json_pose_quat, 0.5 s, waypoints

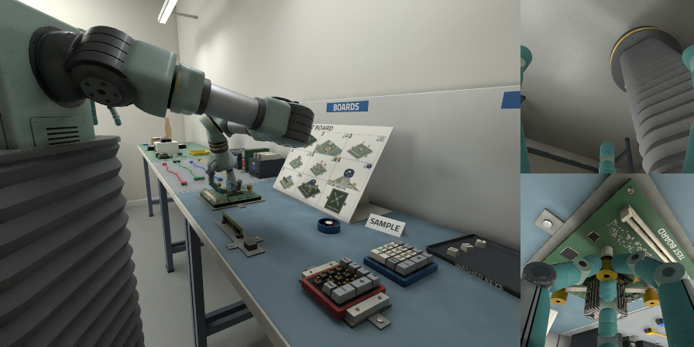R 438 -345 51, 28 -7 -96, 67 73 14, 15, tips 0 -15 145, 13 6 145, -15 9 147. L 444 90 283, 0 0 -100, 0 -100 0, 142, tips 0 82 147, 71 -41 147, -71 -41 147. Base. Camera -409 -476 300, 97 2 -22, 1 -100 -1
{"right": {"position": [0.438, -0.345, 0.051], "rotation": [0.145, 0.367, 0.919, 0.018], "gripper": 0.015, "thumb": [0.000, -0.015, 0.145], "index": [0.013, 0.006, 0.145], "middle": [-0.015, 0.009, 0.147]}, "left": {"position": [0.444, 0.090, 0.283], "rotation": [0.001, -1.000, -0.001, 0.001], "gripper": 0.142, "thumb": [0.000, 0.082, 0.147], "index": [0.071, -0.041, 0.147], "middle": [-0.071, -0.041, 0.147]}, "base": [0.000, 0.000, 0.000]}

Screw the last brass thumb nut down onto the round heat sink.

{"right": {"position": [0.439, -0.346, 0.051], "rotation": [0.144, 0.506, 0.849, 0.041], "gripper": 0.001, "thumb": [0.000, -0.008, 0.142], "index": [0.003, 0.004, 0.142], "middle": [-0.005, 0.000, 0.141]}, "left": {"position": [0.444, 0.091, 0.283]}}
